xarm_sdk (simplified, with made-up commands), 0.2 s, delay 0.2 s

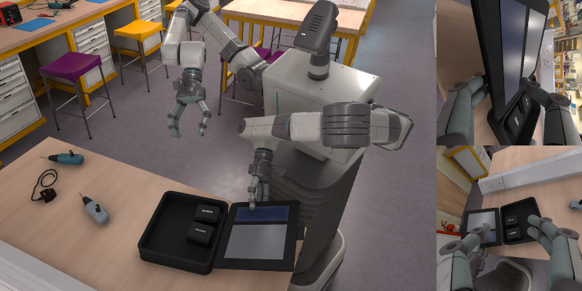R 520 -159 1133, 57 47 -67, 37 -88 -30, 63, tips 0 -41 146, 12 39 147, -12 39 147. L 444 48 908, 70 41 -58, 64 -2 77, 36, tips 0 26 145, 12 -27 146, -12 -28 147. Camera 1038 435 1709, -57 -53 -63, -68 73 1
right.set_servo_cartesian([520.3, -158.7, 1132.8, -155.6, -42.9, 5.9])
right.set_gripper_position(424)
right.move_thumb(0.0, -40.6, 145.5)
right.move_index(11.5, 39.3, 146.8)
right.move_middle(-11.5, 39.3, 146.7)
left.set_servo_cartesian([444.4, 48.1, 908.3, 127.2, -15.8, 108.4])
left.set_gripper_position(245)
left.move_thumb(0.0, 26.0, 144.9)
left.move_index(11.5, -26.7, 146.3)
left.move_middle(-11.5, -28.2, 146.7)

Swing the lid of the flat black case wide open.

right.set_servo_cartesian([507.7, -245.7, 1123.5, -157.4, -41.2, -4.4])
right.set_gripper_position(428)
right.move_thumb(0.0, -40.9, 145.5)
right.move_index(11.5, 39.7, 146.8)
right.move_middle(-11.5, 39.7, 146.7)
left.set_servo_cartesian([446.3, 51.1, 865.4, 125.1, -6.1, 122.6])
left.set_gripper_position(260)
left.move_thumb(0.0, 28.3, 145.9)
left.move_index(11.5, -27.6, 146.6)
left.move_middle(-11.5, -27.9, 146.7)
